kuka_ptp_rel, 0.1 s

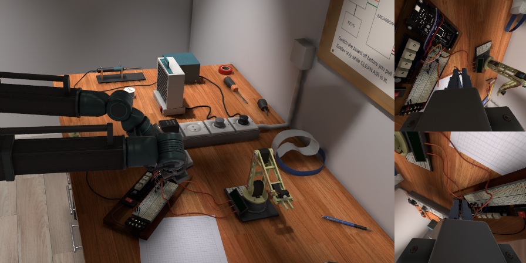R joints 7 199 205 35 -76 69, 925 -151 838, 32 52 -79, -92 -5 -40, 7. L joints -17 182 182 7 -50 101, 919 -126 845, 58 -28 -76, 80 2 60, 7. Torso joints 539. Camera 584 -1073 1619, 32 78 -54, 94 -32 9

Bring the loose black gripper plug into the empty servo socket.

R: PTP_REL {A1 -0.04, A2 0.0, A3 0.0, A4 -0.05, A5 0.03, A6 0.01}
R: GRIP(4.1)
L: GRIP(0.1)
